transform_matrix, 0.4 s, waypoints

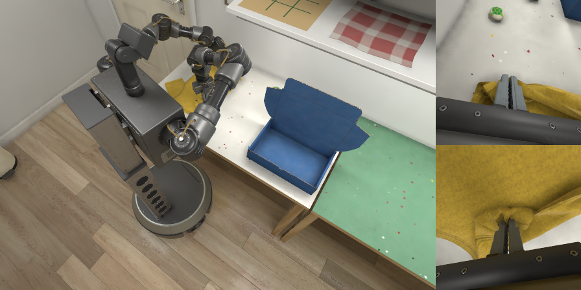R 413 62 33, 1 -5 -100, 95 -30 2, 4. L 663 54 40, 14 -75 -64, -98 -18 0, 3. Base. Camera -145 -665 1060, 34 38 -86, 74 -68 -1
right matrix: 0.303 0.953 0.007 0.413 0.952 -0.302 -0.047 0.062 -0.043 0.021 -0.999 0.033; gripper: 0.004
left matrix: 0.115 -0.984 0.139 0.663 -0.634 -0.181 -0.752 0.054 0.765 -0.002 -0.644 0.040; gripper: 0.003
base: 0.000 0.000 0.000

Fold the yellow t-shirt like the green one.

right matrix: 0.302 0.953 0.008 0.413 0.952 -0.301 -0.046 0.062 -0.042 0.021 -0.999 0.033; gripper: 0.007
left matrix: 0.115 -0.983 0.140 0.661 -0.634 -0.181 -0.752 0.060 0.765 -0.002 -0.644 0.040; gripper: 0.000
